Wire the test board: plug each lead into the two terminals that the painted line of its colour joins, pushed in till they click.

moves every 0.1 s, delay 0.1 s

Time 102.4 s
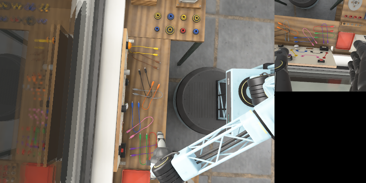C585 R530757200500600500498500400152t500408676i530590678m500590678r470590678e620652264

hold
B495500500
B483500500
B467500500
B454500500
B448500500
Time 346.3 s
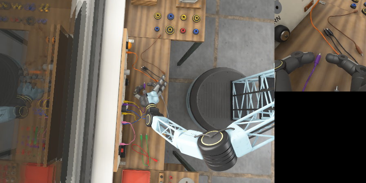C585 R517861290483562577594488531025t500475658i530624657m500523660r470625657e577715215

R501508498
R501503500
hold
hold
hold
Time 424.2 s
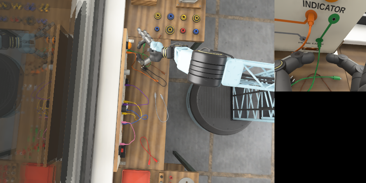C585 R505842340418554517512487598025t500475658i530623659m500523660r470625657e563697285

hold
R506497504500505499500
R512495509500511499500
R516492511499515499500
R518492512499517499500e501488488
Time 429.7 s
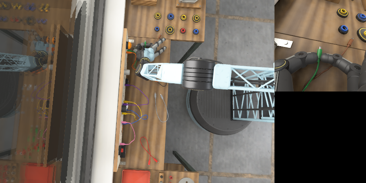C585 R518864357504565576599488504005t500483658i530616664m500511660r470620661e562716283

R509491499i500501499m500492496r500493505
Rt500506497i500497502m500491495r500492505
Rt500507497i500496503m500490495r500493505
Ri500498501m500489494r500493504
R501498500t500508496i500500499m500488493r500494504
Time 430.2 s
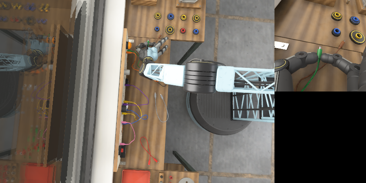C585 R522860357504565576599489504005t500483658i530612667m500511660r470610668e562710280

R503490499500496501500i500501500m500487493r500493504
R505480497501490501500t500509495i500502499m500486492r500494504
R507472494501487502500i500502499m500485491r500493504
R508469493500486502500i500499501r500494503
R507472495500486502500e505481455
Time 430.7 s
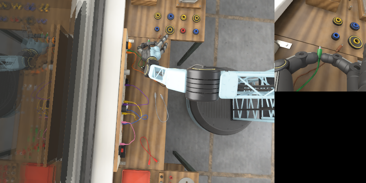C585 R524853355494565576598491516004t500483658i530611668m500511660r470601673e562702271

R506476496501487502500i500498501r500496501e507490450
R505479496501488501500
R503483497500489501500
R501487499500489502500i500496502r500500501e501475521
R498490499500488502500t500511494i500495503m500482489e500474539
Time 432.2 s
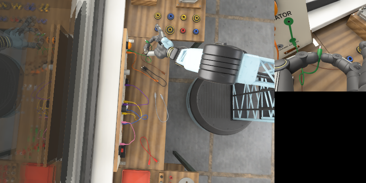C585 R521831350437563546560502580004t500484659i530601673m500511661r470600674e568677287

R494492499498484502500t500517489i500498501m500473480r500499501
R495493498498484502500
R493493498497484501500t500518488i500497501m500472479r500498501e508495527
R489493499497485500500
R485494500496485499500t500519487i500497501m500470477r500497501
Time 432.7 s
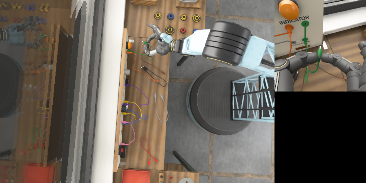C585 R517827348426562524536506593004t500484659i530599674m500511661r470599674e571673301

R481496500496485498500
R477498501496485497500
R475499500495485495500i500498501r500498501e510498526
R474499500495486495500e509500525
R475498502497490496500e506502518
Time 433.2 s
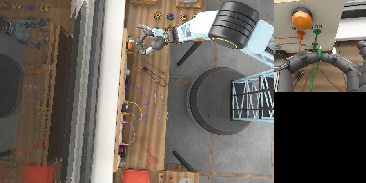C585 R507826346426567500510512599004t500484659i530596675m500511661r470596675e576670314

R477499502499494498500e503504511
R485500501500497499500i500499501m500471478e501504505
Rt500515490i500496502m500475483r500496502e500502502
Rt500512493i500494503m500480487r500493503
Rt500510494i500496502m500484490r500496502
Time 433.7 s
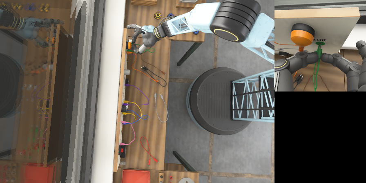C585 R498826347429570490500514599004t500484659i530594676m500511661r470594676e578672319

R500500500i500499500r500499500
R499500500i500502499r500503499
R496499500
R493499500500501500500i500503499r500503499
R493498500500502501500
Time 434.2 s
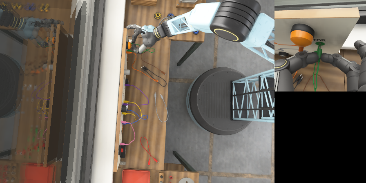C585 R497826347429569490501514599004t500484659i530592677m500511661r470592677e578672319

R496498500499501502500
R499499500498502506500
R500500501498503510500t500512493i500501499m500481487r500501499e497512503
R501501500498504513500t500513492m500478485
R501500500497504514500t500512493m500481487
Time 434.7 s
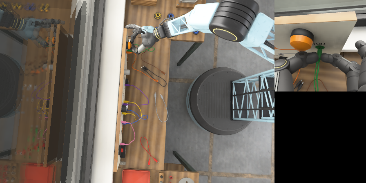C585 R496825347423564492503517599004t500484659i530593677m500511661r470594677e577674320

R501501500497505515500t500514491m500478485
R501501501497505515500t500516490m500476483
R500502499497505514500t500517489m500474481
R500502500498505514500t500519487m500471478
R500502500498505515500m500470477e498528509
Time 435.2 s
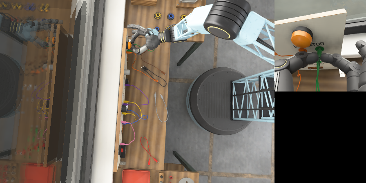C585 R496825347409542496506523597004t500484659i530594676m500511661r470594676e576685326

R500502500497505515500
R499501500497506515500
R499501500497506515500
R499502500497506514500
R499502499497506514500
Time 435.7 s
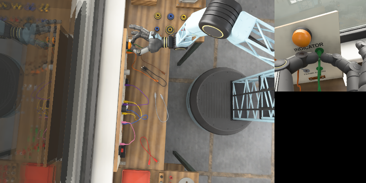C585 R496825347402517504509529595004t500484659i530594676m500510661r470594676e576699331

R500501500498505513500
R500501500499504511500
Ri500500501m500472479
R499501500499501502500m500471478
Rt500517489m500474481
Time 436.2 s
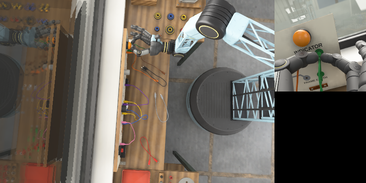C585 R496826347401499511510534593004t500484659i530594676m500510661r470594676e577712335

Rt500519487m500471478
Rt500520486m500470477
R496500501
R492500502
R489500502
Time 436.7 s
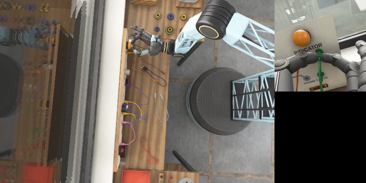C585 R496826347401498511510535593004t500484659i530594677m500511661r470594676e577712335

R489500502
R492500501
hold
hold
R496500501t500511494m500483490
R499499500499500500500t500501500m500499500
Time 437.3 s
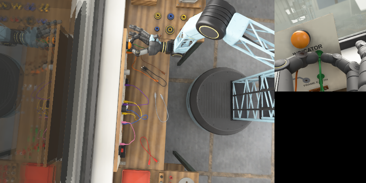C585 R494826347401498511510535593004t500484659i530594677m500511661r470594676e577713335

R500499500t500499500m500501500e499498498
R501499499m500499500
R505498499500499498500m500501500
R509497500499498495500t500499500
R511496501499496490500t500496500i500502499m500505500r500502499
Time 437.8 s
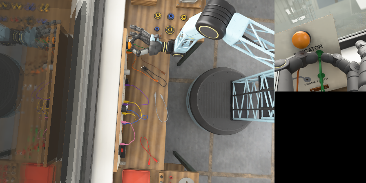C585 R496825347401500511510536593005t500483659i530594677m500511661r470594676e577711335

R509496501498494486500t500493499i500516491m500509499r500515492
R507495501498494484500t500491499i500521488m500511499r500520489
R508496501498494484500t500494499i500520487r500517490
R508495500499493484500t500498500i500516489m500504500r500514490
R508495501499493483500i500511491r500512491e502463490
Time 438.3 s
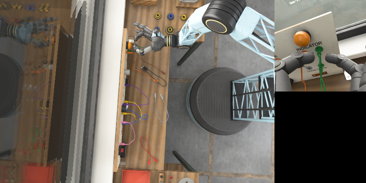C585 R501824347403525501510536593024t500475658i530615665m500522660r470613666e578694334

R507495501498494483500e503465490
R507496501498494484500i500504497r500506495e504468491
R506497501499495487500
R505496501499496490500
hold
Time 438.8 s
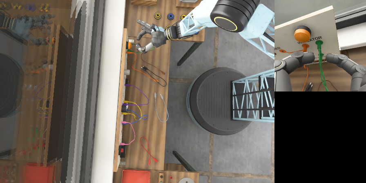C585 R504822348413549490510536593024t500475658i530625657m500522660r470624657e580678330

R501499501500499498500
hold
hold
R513491501
R527483502
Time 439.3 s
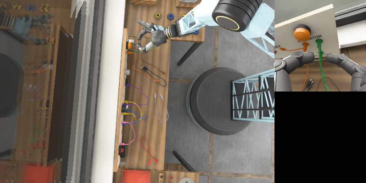C585 R505822348415552489510536593024t500475658i530624657m500522660r470624657e581675329

R538478498500497499500
R540480490499493497500e513473502
R532488478499488495500e508479496
R523497466499484493500e503487493
R517503461499483493500e499492490
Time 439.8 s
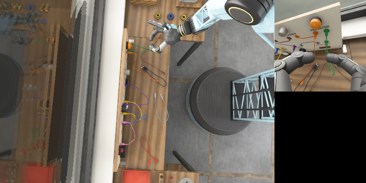C585 R524813342420556479501536593024t500475658i530624657m500522660r470624657e586663330

R515504461499482493500e497494489
R514507461499482492500e495496487
R513510461499482492500e492500485
R512515461500482492500
R511518461501481492500
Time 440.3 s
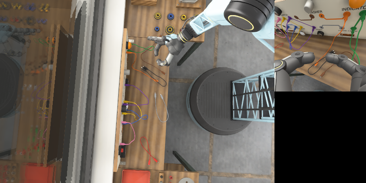C585 R532817321438565456477538590024t500475658i530624657m500522660r470624657e585660324

R509522461501481492500
R508525462501482493500
R507528462502483493500
R506531462503483493500
R505532462503482493500
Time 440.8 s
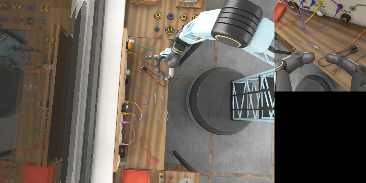C585 R537830301464573442455540580024t500475658i530624657m500522660r470624657e577668313

R505532464503483493500
R505527470503486495500
R504520477502489496500
R502511487
R501504496501498499500
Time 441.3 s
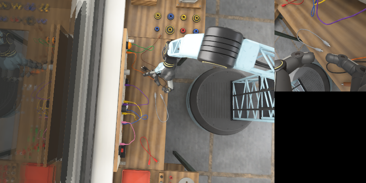C585 R540845285486578439440542568024t500475658i530624657m500522660r470624657e569680299

hold
hold
hold
hold
R496508503
R493516505
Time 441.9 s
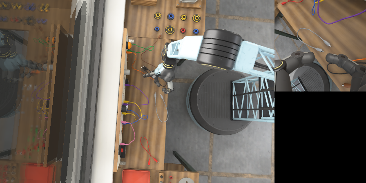C585 R540845284487579439439542568024t500475658i530624657m500522660r470624657e568680297

R494518505
R496513503
R495506501
R493503501
R490501503
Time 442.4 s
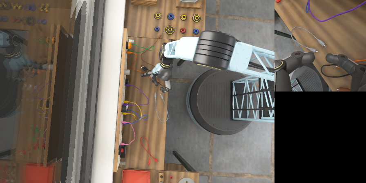C585 R537852286487578439439542567024t500475658i530624657m500522660r470624657e567688298

R490500504
R490499504
R491500504
R491500505
R491500504
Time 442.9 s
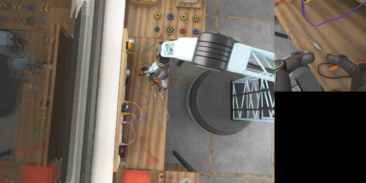C585 R532852288487579439439542568024t500475658i530624657m500522660r470624657e566689298

R490500502
R490500499
R491500494
R491500490
R491500487
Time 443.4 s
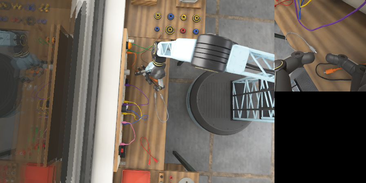C585 R527852288487578439439542567024t500475658i530624657m500522660r470624657e566691297

R491500486
R491500486
R492498487
R498491492r500499501
R505484499500501501500r500500501
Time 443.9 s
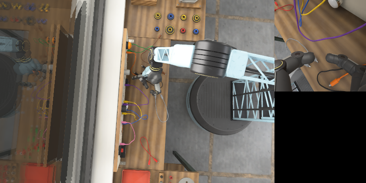C585 R522852281487579439439542568024t500475658i530624657m500522660r470624657e565691292

R511481506500505502500
R513481510501509504500
R512487513503513505500
R511493513504516506500
R510496513504517506500
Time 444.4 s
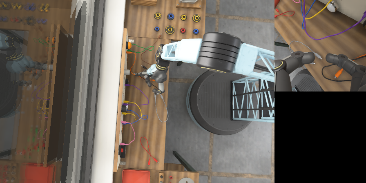C585 R527843284475579444446537576024t500475658i530624657m500522660r470624657e568679295

R510496514504517506500
R510496513505517506500
R510497513506518505500
R509497513506518505500
R508497514506518505500e496500478
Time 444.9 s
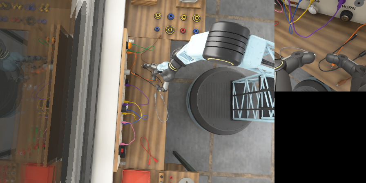C585 R531841292452579462469525592024t500475658i530624657m500522660r470624657e571673299

R506501515507518505500
R502505514508518504500
R498511514508518504500
R494515514508518504500
R493519514508518504500
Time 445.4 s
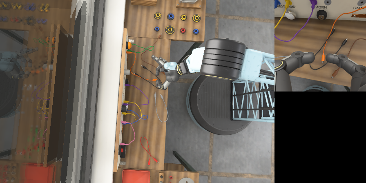C585 R534842299439578487496514599024t500475658i530624657m500522660r470624657e568676287

R491519514508518503500e491527461
R490519514509518502500
R490519513509518502500
R490520513509518502500
R491520514509517501500
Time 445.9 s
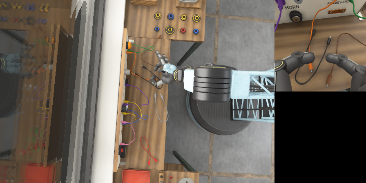C585 R529852309436574521530499595024t500475658i530624657m500522660r470624657e564689269

R492517511508515500500
R493512507506512500500
R495506503504507500500
hold
hold
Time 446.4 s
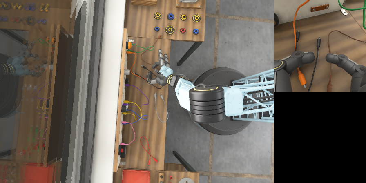C585 R526860314443570543551489585024t500475658i530624657m500522660r470624657e564700255

R499500500
hold
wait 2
R499500500
hold
hold
